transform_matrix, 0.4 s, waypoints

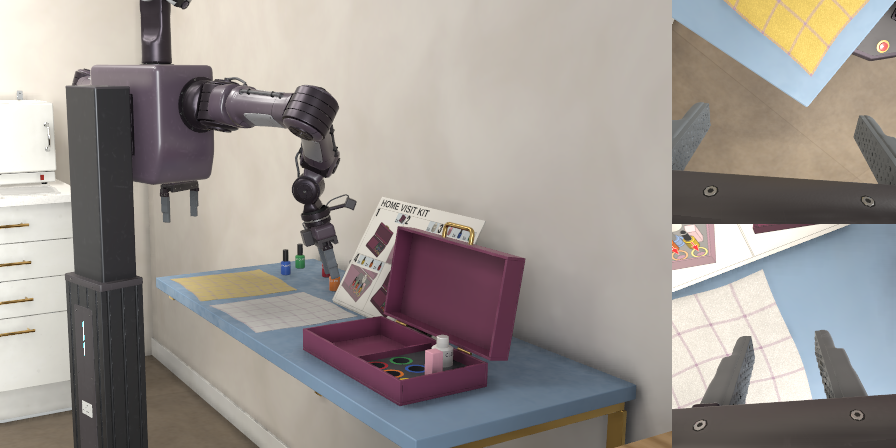R 288 -351 124, 22 -14 -96, -50 -87 1, 46. L 296 269 181, 0 0 -100, -96 -27 0, 110. Base. Camera -1158 -1817 607, 70 70 -18, 71 -71 0
right matrix: 0.840 -0.495 0.224 0.288 -0.476 -0.869 -0.137 -0.351 0.262 0.009 -0.965 0.124; gripper: 0.046
left matrix: 0.265 -0.964 0.002 0.296 -0.964 -0.265 -0.004 0.269 0.004 -0.001 -1.000 0.181; gripper: 0.110
base: 0.000 0.000 0.000

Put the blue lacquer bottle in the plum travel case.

right matrix: 0.960 -0.114 0.257 0.349 -0.109 -0.994 -0.033 -0.209 0.259 0.004 -0.966 0.126
left matrix: 0.265 -0.964 0.002 0.296 -0.964 -0.265 -0.006 0.270 0.006 0.000 -1.000 0.181
